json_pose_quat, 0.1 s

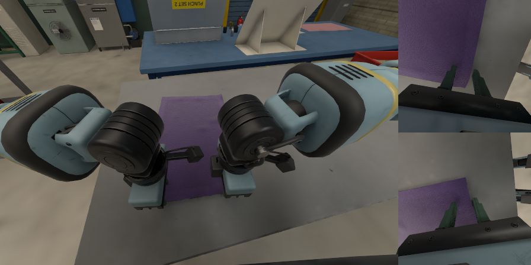R 370 -80 27, 2 0 -100, -100 -1 -2, 38. L 358 78 28, 2 0 -100, -100 1 -2, 38. Base. Head -3 48. Camera 230 -4 379, 67 -3 -74, -5 -100 0
{"right": {"position": [0.370, -0.080, 0.027], "rotation": [0.008, -0.711, 0.703, -0.010], "gripper": 0.038}, "left": {"position": [0.358, 0.078, 0.028], "rotation": [0.008, -0.705, 0.709, -0.009], "gripper": 0.038}, "base": [0.000, 0.000, 0.000], "head": [-0.052, 0.840]}

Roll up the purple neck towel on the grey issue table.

{"right": {"position": [0.372, -0.080, 0.014], "rotation": [0.012, -0.711, 0.703, -0.015]}, "left": {"position": [0.357, 0.077, 0.015], "rotation": [0.013, -0.705, 0.709, -0.015]}}
